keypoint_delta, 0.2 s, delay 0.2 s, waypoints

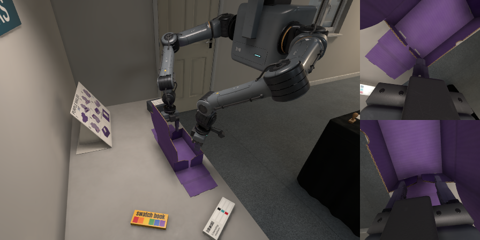R -44 674 915, 4 99 -10, -90 -1 -43, 69. L 95 634 719, -11 98 16, 40 -10 91, 0. Base. Camera 760, 1 55 84, 100 -2 0

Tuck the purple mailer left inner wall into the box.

R499507501506500503497502500 L512527403508506472533503470 B500500500
